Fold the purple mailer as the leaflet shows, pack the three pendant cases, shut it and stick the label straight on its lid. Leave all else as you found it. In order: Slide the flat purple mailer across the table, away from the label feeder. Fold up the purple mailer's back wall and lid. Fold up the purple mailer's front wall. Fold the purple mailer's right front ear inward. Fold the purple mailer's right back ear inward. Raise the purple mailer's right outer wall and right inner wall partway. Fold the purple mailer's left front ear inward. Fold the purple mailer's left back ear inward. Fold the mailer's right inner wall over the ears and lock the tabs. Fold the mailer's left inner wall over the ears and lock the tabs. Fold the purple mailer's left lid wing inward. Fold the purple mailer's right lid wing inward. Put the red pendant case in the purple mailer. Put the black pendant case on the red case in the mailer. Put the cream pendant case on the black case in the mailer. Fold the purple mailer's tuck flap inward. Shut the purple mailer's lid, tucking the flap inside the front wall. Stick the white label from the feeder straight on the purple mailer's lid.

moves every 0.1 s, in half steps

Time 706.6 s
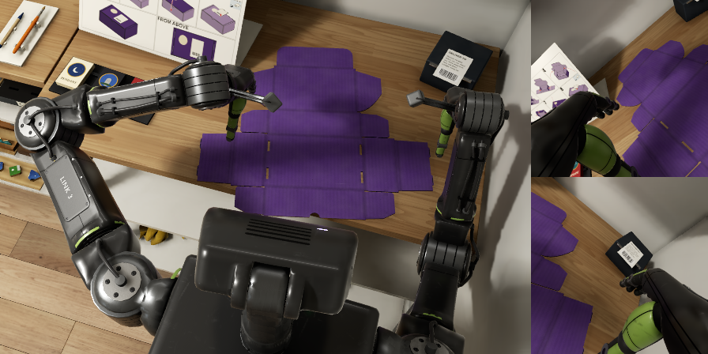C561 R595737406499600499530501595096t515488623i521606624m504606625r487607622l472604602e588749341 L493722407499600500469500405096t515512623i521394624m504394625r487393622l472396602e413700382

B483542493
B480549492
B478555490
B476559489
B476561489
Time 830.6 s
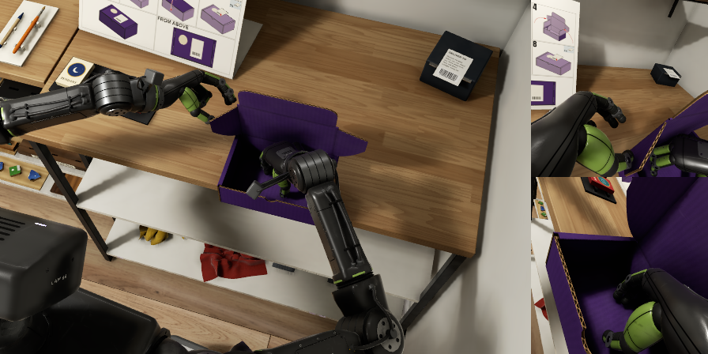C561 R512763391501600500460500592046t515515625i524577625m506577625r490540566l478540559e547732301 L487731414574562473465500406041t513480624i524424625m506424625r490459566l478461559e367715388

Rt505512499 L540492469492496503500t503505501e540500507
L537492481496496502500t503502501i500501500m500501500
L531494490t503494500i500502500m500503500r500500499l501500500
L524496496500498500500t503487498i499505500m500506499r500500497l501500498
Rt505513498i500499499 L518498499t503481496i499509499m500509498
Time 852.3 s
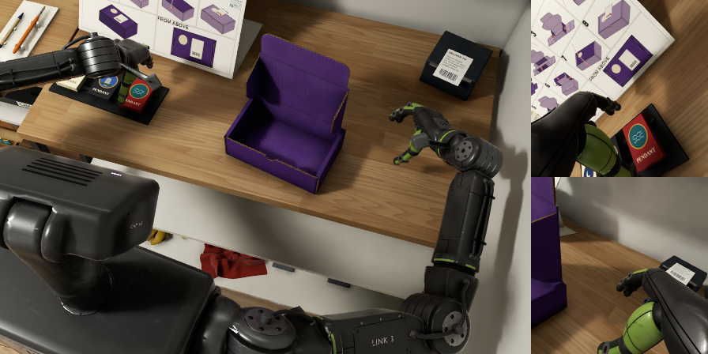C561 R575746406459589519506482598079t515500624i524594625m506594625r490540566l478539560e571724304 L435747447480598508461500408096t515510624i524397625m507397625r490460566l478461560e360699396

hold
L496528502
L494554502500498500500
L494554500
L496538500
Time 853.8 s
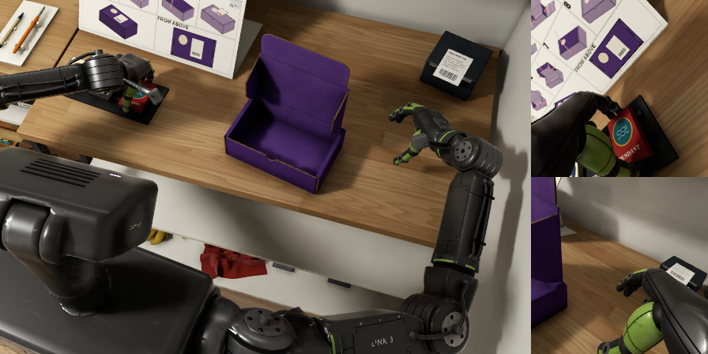C561 R574746406459589519506482598079t515500624i524594625m506594625r490540566l478539560e571724304 L434758447480598508462500407076t515497625i524406626m506406625r490460564l479461558e360704396

R480508503502494502500 L498466498m500507500r500500497l501500497
R464518505502488502500 L502438496500502500500r500500497l501500497
R455522507502486502500 L515432485500508500500r500500497
R455522507502486502500 L530440474500516500500r500500497l500500498e509474509
R455522507502486504500 L549458459500528500500t501489501r500500497l500500498e517478511
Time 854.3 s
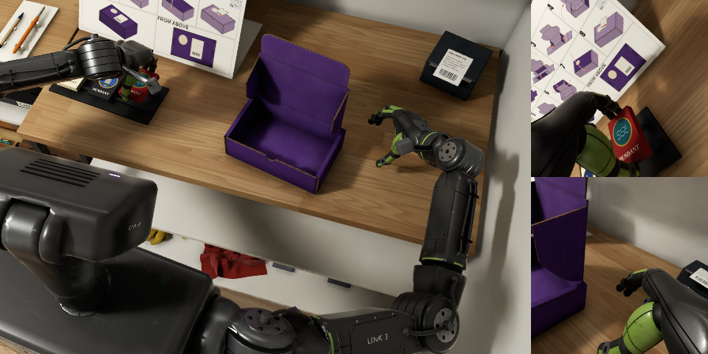C561 R564751408455588515496481598079t515500624i524594625m506594625r490540566l478539560e569727306 L439744444481598510454500411075t515497625i524407626m506407625r491460560l479461554e361699396

R455522507502488504500 L562474448500536500500
R457524507502488504500 L568482443498538500500
R460522505502488502500 L568482443498538498500r499499498l500499499
R474512502502492502500 L568482445500538498500
L566484444500538498500
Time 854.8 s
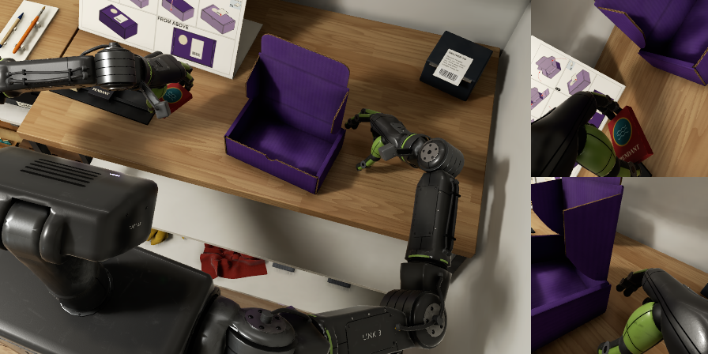C561 R555757409451586512487479597079t515500624i524594625m506594625r490540566l478539560e565732309 L458739429486598516426500433075t515497625i524407626m506407625r490460557l479460552e368697400

L566484442500538500500r500498499l500499499
L566484442500538500500e545494515
L566486446500538498500e545494513
R498498500 L563490452500538498500e541494513
Re502502502 L561494460500538500500r500499499l500499499
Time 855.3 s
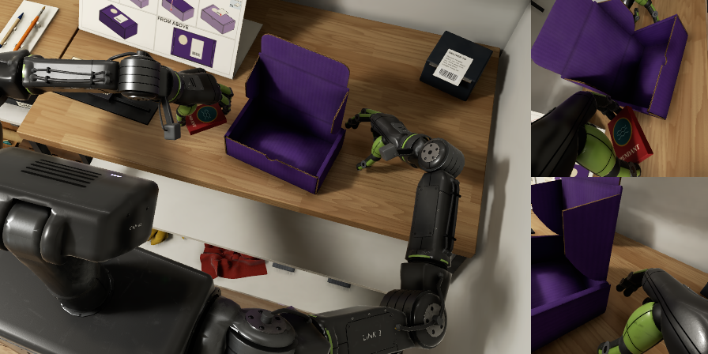C561 R555757409451586512487479597079t515500624i524594625m506594625r490540566l478539560e565732309 L477737415492598520407500464075t515497625i524407626m506407625r490458556l478459551e379696404

L561498464500538500500
L560496466500538498500
L559504466498538498500
L560500468498538498500
L558500468500538498500
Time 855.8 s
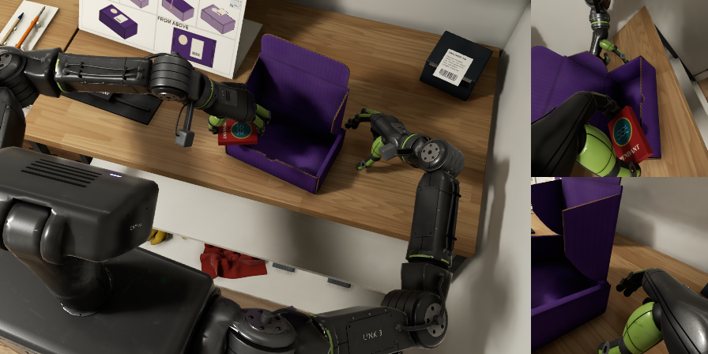C561 R555757409451586512487479597079t515500624i524594625m506594625r490540566l478539560e565731309 L494737407500598521400500500075t515497625i524407626m506407625r490457556l478458550e393696406

L556500474500538498500
L556502480500538498500
L555504492500538500500
L554506500500536500500
L552508506500538498500
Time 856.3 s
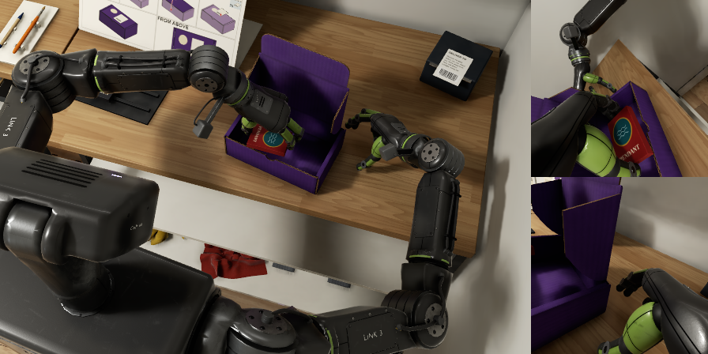C561 R555757409451586512487479597079t515500624i524594625m506594625r490540566l478539560e565731308 L511738404507598519406500535075t515497625i524407626m506407625r490457556l478458550e408699406

L548508505502536498500
L528504502502522498500
hold
hold
hold
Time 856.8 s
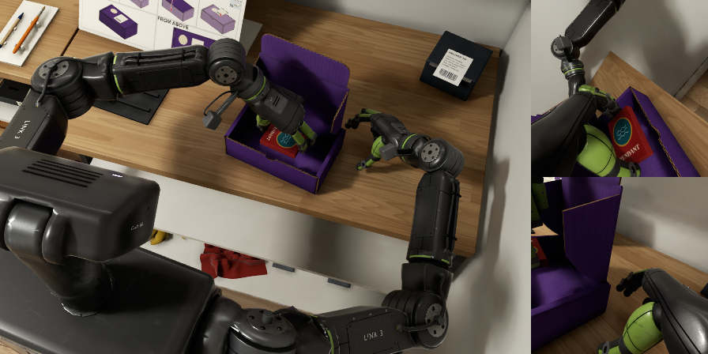C561 R555757409451586512487479597079t515500624i524594625m506594625r490540566l478539560e565731308 L516739404510598518412500547075t515497625i524407626m506407625r490457556l478458550e416701405

hold
L498498500
L498498502
hold
hold
hold
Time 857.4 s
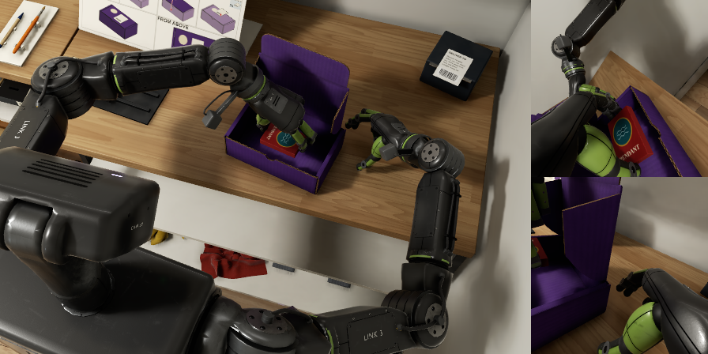C561 R555757409451586512487479597079t515500624i524594625m506594625r490540566l478539560e565731308 L516739405510598519412500547075t515497625i524407626m506407625r490457556l478458550e416701404

L505532510
L511566519500502500500
L509580513
L502572504
L498556500e502522494
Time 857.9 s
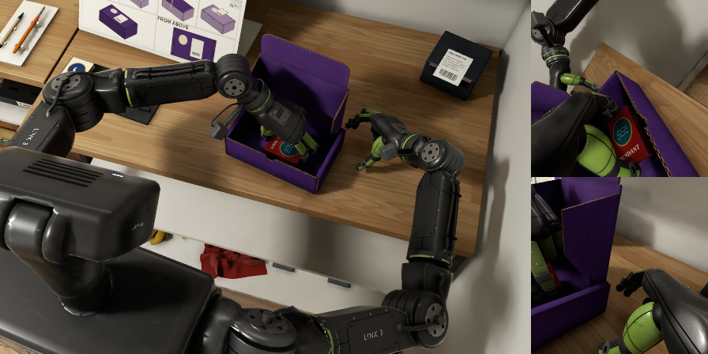C561 R555757409451586512487479597079t515500624i524594625m506594625r490540566l478539560e565731308 L518755408510598518412500548075t515497625i524407626m506407625r490457556l478458550e418709402

L496538498t500492500i500504500m500504499e502512496
L498516498t500497500i500501500m500501500e504510496
L498504498t500501500i500499500m500499500
Lt500503500i500497500m500497500
Lt500505500i500495500m500495500
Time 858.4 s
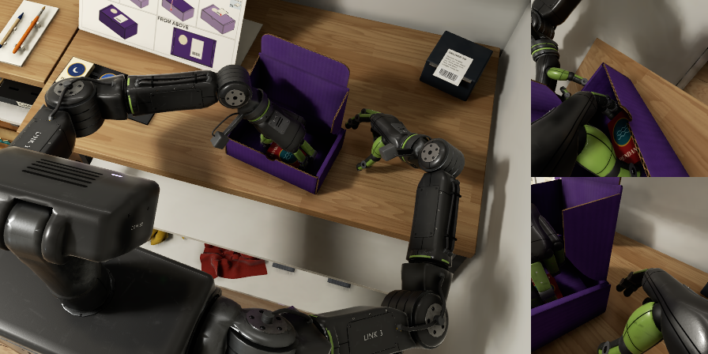C561 R555757409451586512487479597079t515500624i524594625m506594625r490540566l478539560e565731308 L518760408510598518412500548079t515500625i524406625m506406625r490457556l478458550e418711402

hold
Lt500503500i500497500m500497500r500501504l500501503
Lt500502500
L496490500m500499500r500502507l501502506
L496452498t500501500r500501504l501501503
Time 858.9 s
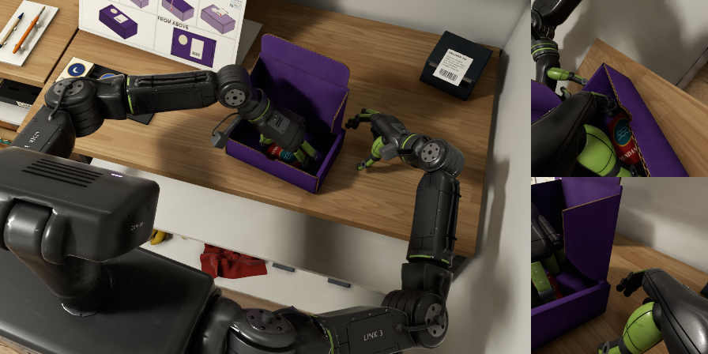C561 R555757409451586512487479597079t515500624i524594625m506594625r490540566l478539560e565731308 L518760408510598518412500548089t515505625i524401625m506401625r490459560l478460554e418711402

L496412496t500501500l501502503
L487402491500496500500r500500502l501501503
L475418486500488500500
L463446487500478500500r500500502l500500502e463462513
L453468491500470500500r500500502
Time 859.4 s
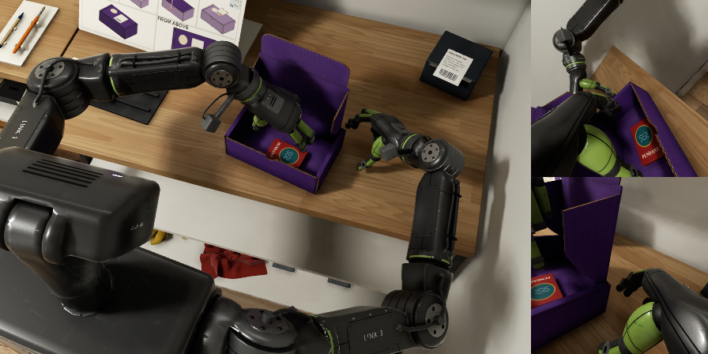C561 R555757409451586512487479597079t515500624i524594625m506594625r490540566l478539560e565731308 L513740405509598520408500540090t515506625i524401625m506401625r490459564l479461559e412700405

L444482494500466500500l500500501
L442488496498464500500
L439490506498462500500
L439492518500462502500
L438494526500462502500
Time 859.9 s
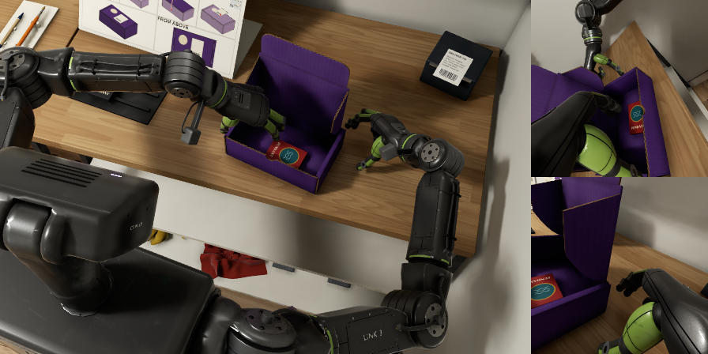C561 R555757409451586512487479597079t515500624i524594625m506594625r490540566l478539560e565731308 L498737407502598521400500506090t515506625i524401625m506401625r490459566l479461560e397697407

L438496528500462500500
L436496530500462500500e448488496
L436498532498462500500e452490493
L436498532498462502500
L433498535500462502500
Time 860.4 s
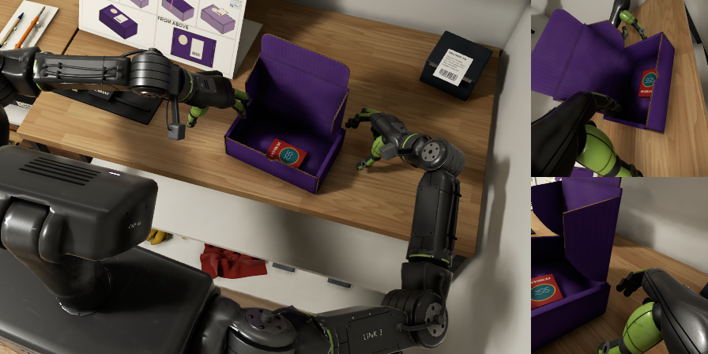C561 R555756409451586512487479597079t515500624i524594625m506594625r490540566l478539560e565730308 L480736415494598520404501470090t515506625i524401625m506401625r490459566l479461560e383695405

L425508541500464502500
L421506547500466500500
L414510552500466500500
L410514556502466500500t500502500i500498500m500498500
L410516558500466502500e442500476
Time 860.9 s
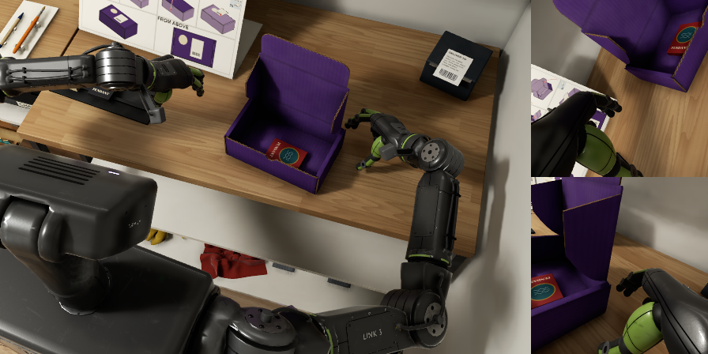C561 R555757409451586512487479597079t515500624i524594625m506594625r490540566l478539560e565730308 L458739428488598517420501441091t515506625i524400625m506400625r490459566l479461560e367696400

L410516558500468502500i500498500m500498500e450494476
L412514558500468500500
L412512558502466500500t500502499i500498500m500497500
L412514558502466502500
L410516558500466502500
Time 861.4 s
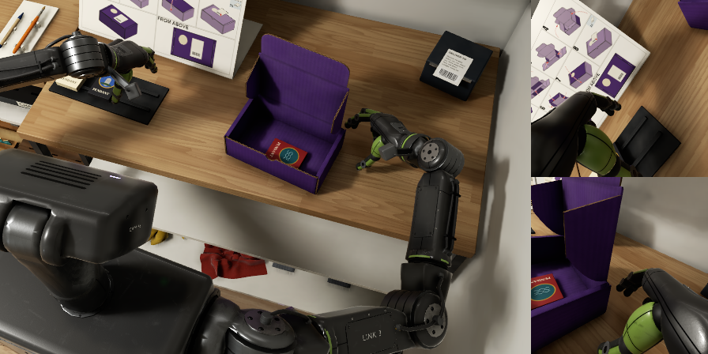C561 R555757409451586512487479597079t515500624i524594625m506594625r490540566l478539560e566732309 L433744444483598512442500418096t515509624i524397625m507397625r490459566l479461560e354697392

L410516558500466500500
L416512552502470500500t500501500
L450506531500482500500e489496491
L483500509
hold
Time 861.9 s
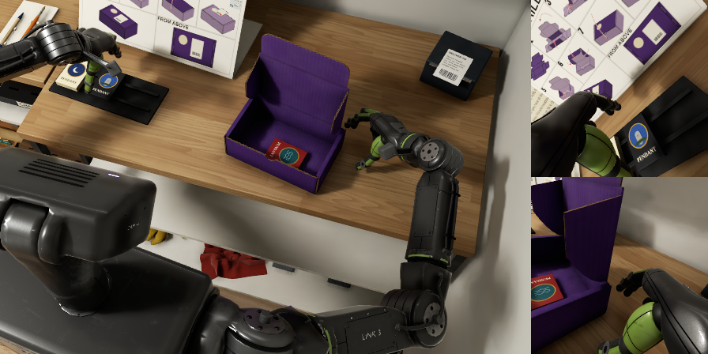C561 R555757409451586512487479597079t515500624i524594625m506594625r490540566l478539560e565731309 L417747455482598508461500408096t515510624i524397625m507396625r490459566l479461560e349696389

L502500498502500502500
hold
hold
hold
hold
L502496496
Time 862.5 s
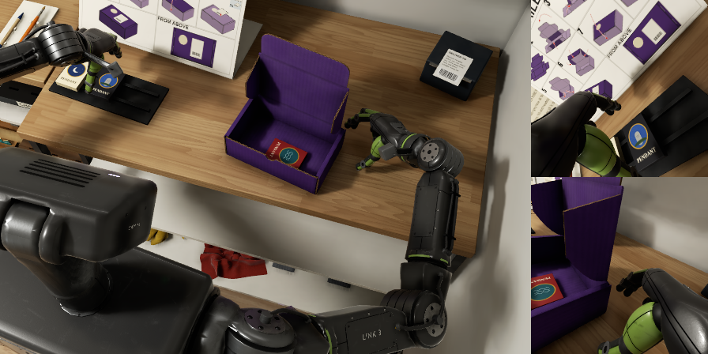C561 R555757409451586512487479597079t515500624i524594625m506594625r490540566l478539560e565731309 L417747455481598508461500408096t515510624i524397625m507396625r490459566l479461560e349697389

hold
hold
hold
L498524498500498500500
L496550500500496500500
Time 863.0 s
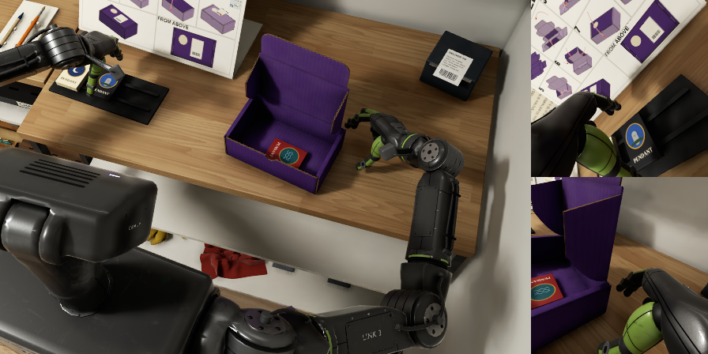C561 R555757409451586512487479597079t515500624i524594625m506594625r490540566l478539560e565731309 L417751455480598508462500408096t515510624i524397625m507396625r490459566l479461560e350697389

L496554500
L496538500
L498520498
hold
hold
Lt500492501i500505500m500506500
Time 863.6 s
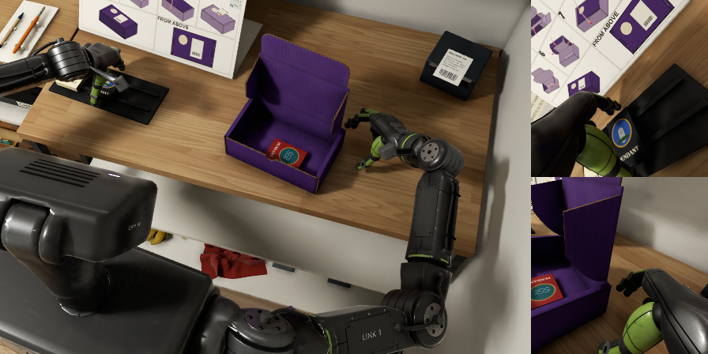C561 R555757409451586512487479597079t515500624i524594625m506594625r490540566l478539560e565731309 L417758455480598508462500407096t515510624i524397625m507396625r490459566l479461560e350701389

Lt500486501i500511500m500512500
Li500511500m500512500
Lt500499500i500499500m500501500
Lt500495500i499501500m500501500r500500499l500499499
Lt500490501i499504501m500503500r500500497l501500497
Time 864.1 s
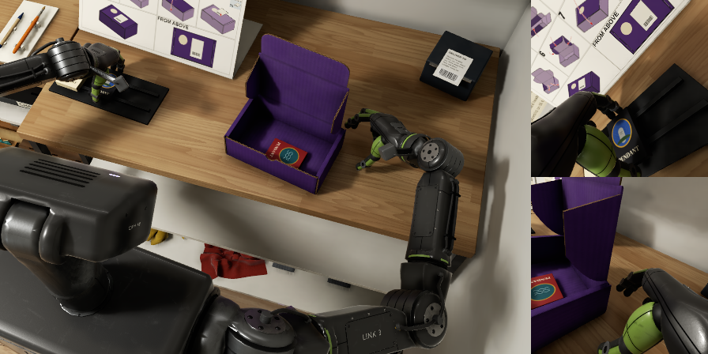C561 R555757409451586512487479597079t515500624i524594625m506594625r490540566l478539560e565731309 L417758455480598508462500407080t515500625i524404626m507405625r490459566l479461559e350701389

L500492498t500487501i499507501m500506500l501500497
L500466498m500507500r500500497l501500497
L504440494500502500500i500506500r500500497l500500497
L519432485500508500500
L538440473500514500500r500500497l500500498e507476509
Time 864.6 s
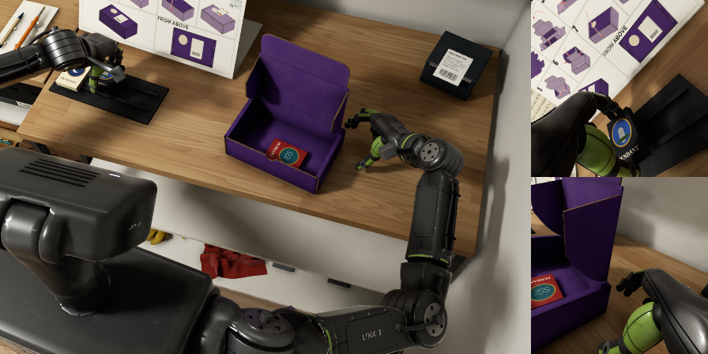C561 R555757409451586512487479597079t515500624i524594625m506594625r490540566l478539560e565731309 L418748454481598508460500408075t515497625i524407626m507407625r491460561l479461555e350698389

L561458458500522500500l500499498
L578474445500530500500r499499497
L586484440500532500500
L588486440500532498500l500499498
L588486440498534498500r500499498
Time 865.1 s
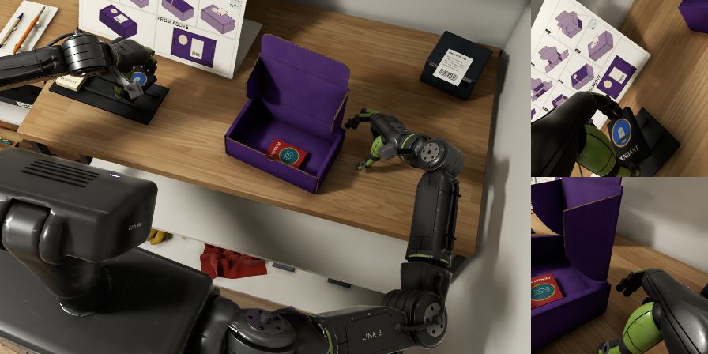C561 R555757409451586512487479597079t515500624i524594625m506594625r490540566l478539560e565731309 L439741440484598514437500422075t515497625i524407626m507407625r490459558l479460552e357696394

L586486440498534500500
L586484440500532500500e554492528
L586484440500532498500
L586484442500534498500
L584488442500534500500
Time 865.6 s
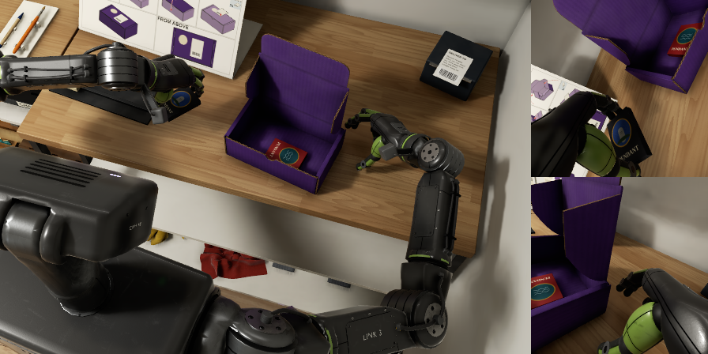C561 R555757409451586512487479597079t515500624i524594625m506594625r490540566l478539560e565731309 L464737425489598517416500446075t515497625i524407626m507407625r490458556l478459551e371695402

L580490447500534500500
L573492453500534498500
L567494459500536498500e547496511
L561498464500538498500
L558498468500538498500
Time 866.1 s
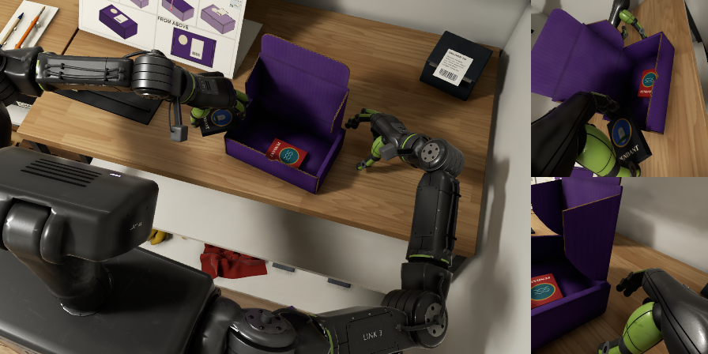C561 R555757409451586512487479597079t515500624i524594625m506594625r490540566l478539560e565731308 L484736413495598521403500477075t515497625i524407626m507407625r490458556l478459551e386695406

L556500468500536500500
L556500468500536500500
L556500470500538498500
L556502476500538498500
L553504482500536498500
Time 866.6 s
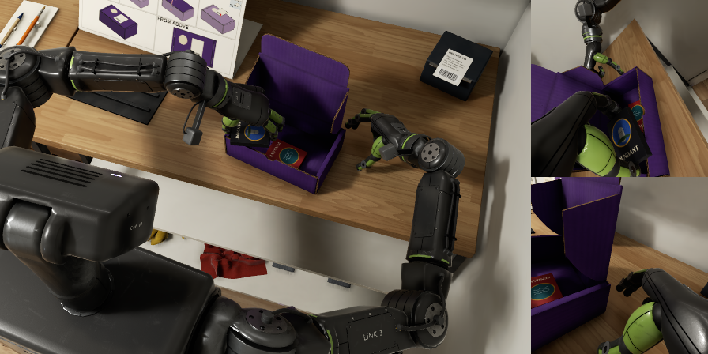C561 R555757409451586512487479597079t515500624i524594625m506594625r490540566l478539560e565731308 L501737405502598521401500512075t515497625i524407626m507407625r490458556l478459551e400696407

L553504492500536498500
L550506501500538500500
L550508505500538500500
L548508505500534498500
L528504502500522498500
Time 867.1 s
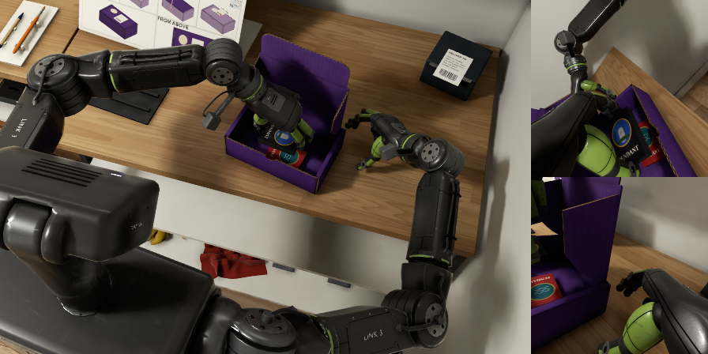C561 R555757409451586512487479597079t515500624i524594625m506594625r490540566l478539560e565731308 L516739405509598518411500545075t515497625i524407626m507407625r490458556l478459551e416700405

hold
L496496498
hold
hold
hold
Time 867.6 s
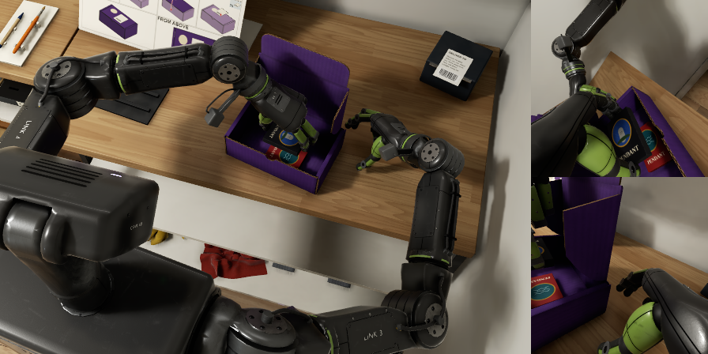C561 R555757409451586512487479597079t515500624i524594625m506594625r490540566l478539560e565731308 L517739405510598518412500548075t515497625i524407626m507407625r490458556l478459551e417700404

L498498500
L496498502t501490500m499505500r500499500l500499500
hold
hold
hold
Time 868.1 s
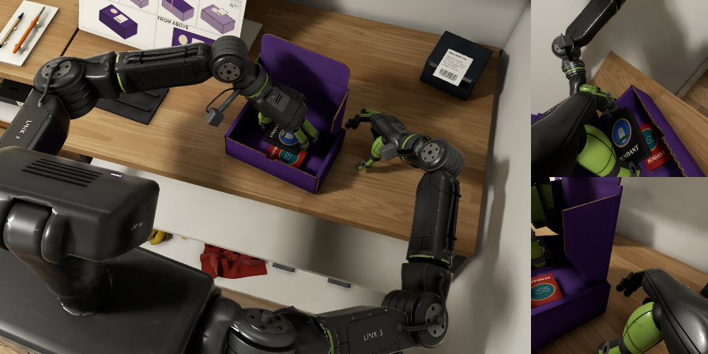C561 R555757409451586512487479597079t515500624i524594625m506594625r490540566l478539560e565731308 L517739405510598518412500548075t515497625i524407626m506407625r490457556l478458551e417701404

L500528506
L503560512
L503570510e509532493
L500560504
L498542500
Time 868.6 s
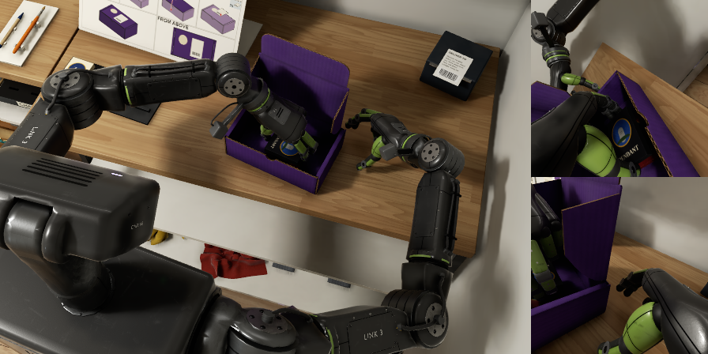C561 R555757409451586512487479597079t515500624i524594625m506594625r490540566l478539560e565731308 L518754408510598518412500548075t515497625i524407625m506407626r490457556l478458551e418707403

L496530498t500492501i500504501m500504500
L498514500t500497500i500501500m500501500
Lt500501500i500499500m500499500
Lt500503500i500497500m500497500
Lt500505500i500495500m500495500
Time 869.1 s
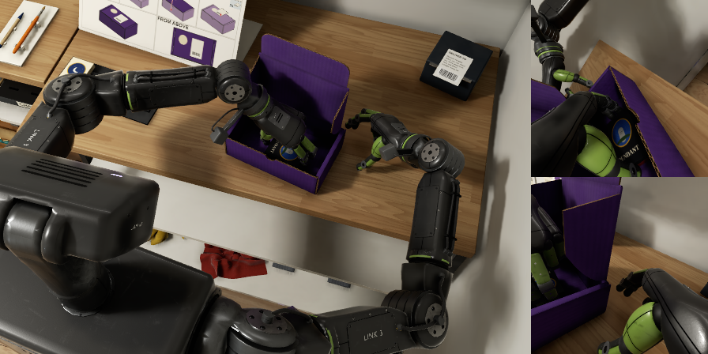C561 R555757409451586512487479597079t515500624i524594625m506594625r490540566l478539560e565731308 L518757408510598518412500548081t515500625i524404626m506405626r490457556l478458551e418709402

Lt500506500i500495500m500495500r500501502l500502504
Li500497500r500502506l500501503
Lm500499500r500501504l501502506
L496490498r500501503l501500503
L496454496r500500502l500500503
